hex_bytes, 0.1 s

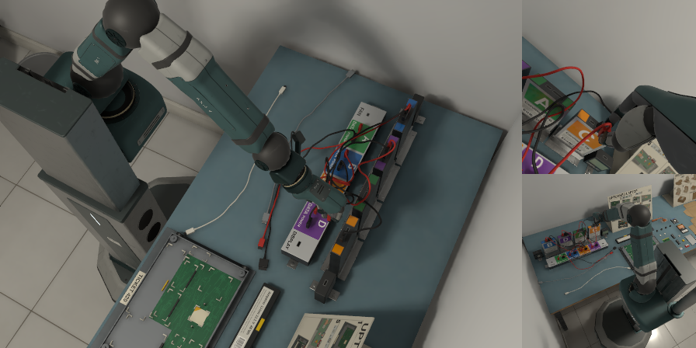R 62 1220 505, 6 100 -4, 86 -8 -51, 0, tips 10 38 124, 16 55 126, 7 46 63. Base. Camera 1431, -7 89 45, 100 7 0

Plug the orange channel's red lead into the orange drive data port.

8077FF8007FF7B979AFFF800800800800800800800800800800800800
